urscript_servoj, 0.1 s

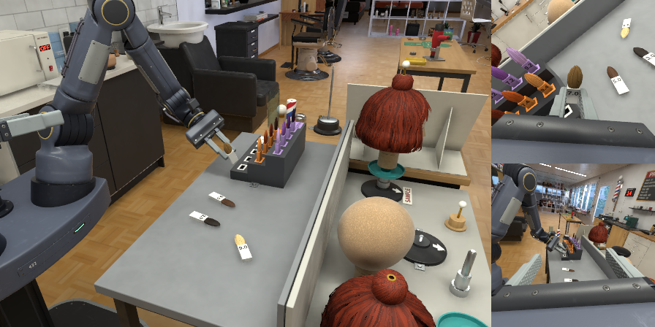R joints 40 -13 26 126 76 79 47, 342 -88 358, 29 95 -7, 93 -27 24, 110. L joints -10 28 -67 124 102 60 1, 451 378 100, 82 -21 -53, -50 -73 -47, 21. Torso joints 468. Base. Camera 836 -460 559, -32 82 -48, 93 36 -2
servoj([0.6922, -0.2186, 0.4607, 2.2029, 1.3223, 1.3708, 0.8255]) # right
rq_move(0) # right
servoj([-0.1813, 0.4880, -1.1622, 2.1671, 1.7832, 1.0543, 0.0197]) # left
rq_move(207) # left
set_torso([0.468])
set_base([0.000, 0.000, 0.0000])

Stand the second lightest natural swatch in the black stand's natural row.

servoj([-0.0902, 0.5085, -1.1389, 2.1325, 1.8185, 1.1110, 0.1532]) # left
rq_move(255) # left
set_base([0.000, 0.000, 0.0001])
